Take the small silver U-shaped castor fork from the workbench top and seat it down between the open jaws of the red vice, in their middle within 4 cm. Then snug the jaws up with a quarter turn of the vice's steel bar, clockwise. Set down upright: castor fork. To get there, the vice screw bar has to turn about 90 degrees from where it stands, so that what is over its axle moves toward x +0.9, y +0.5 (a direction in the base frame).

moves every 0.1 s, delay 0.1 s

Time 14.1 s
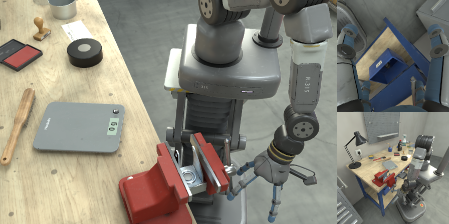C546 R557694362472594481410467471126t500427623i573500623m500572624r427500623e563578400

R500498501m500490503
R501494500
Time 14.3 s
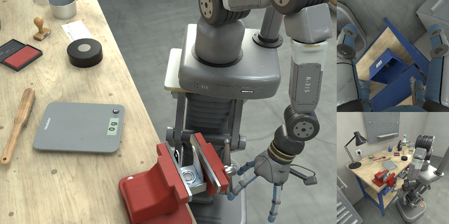C546 R557694362472594481410467471126t500427623i573500623m500571624r427500623e563578401

R504489499m500491503
R510482502m500495502
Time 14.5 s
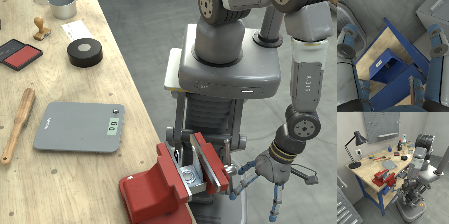C546 R558692361472594481410467471124t500427623i573500623m500564626r427500623e563577401

R515475504m500505499
R513470506m500509497
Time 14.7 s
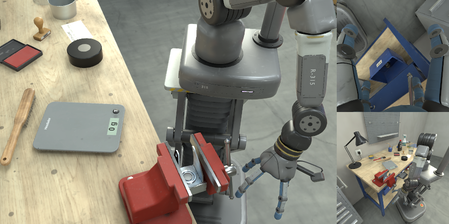C546 R562687362472594480410467471123t500427623i573500623m500564626r427500623e564573405

R509468505
R505475503
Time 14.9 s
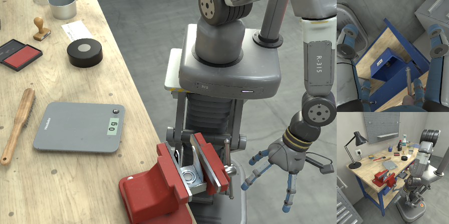C546 R564680363472594480410467471126t500427623i573500623m500570624r427500623e564569409

R502484502m500503499
R500492502
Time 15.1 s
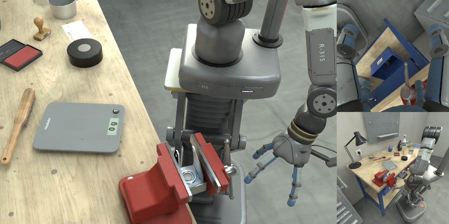C546 R565677363472594481410467471126t500427623i573500623m500572624r427500623e563567410

R500497501
hold
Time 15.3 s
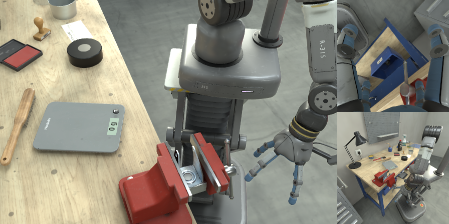C546 R565676363472594481410467471126t500427623i573500623m500573623r427500623e563567411

R499499501
hold
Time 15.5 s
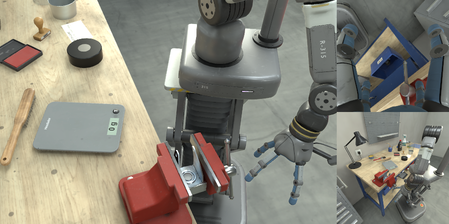C546 R565676363472594481410467471126t500427623i573500623m500573623r427500623e563567411

hold
hold
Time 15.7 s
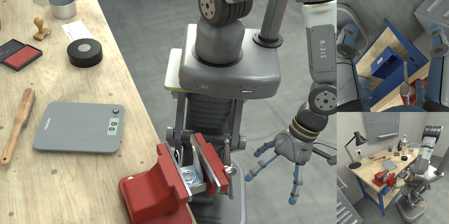C546 R565676363472594481410467471126t500427623i573500623m500573623r427500623e563567411

hold
hold
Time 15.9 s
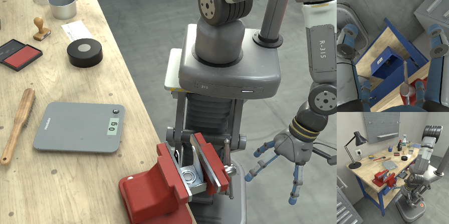C546 R565676363472594481410467471126t500427623i573500623m500573623r427500623e563567411

hold
hold
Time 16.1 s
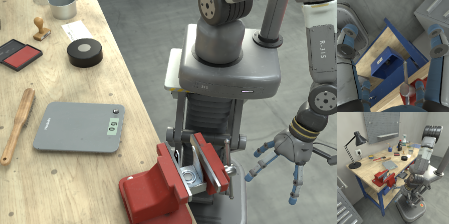C546 R565676363472594481410467471126t500427623i573500623m500573623r427500623e563567411

done
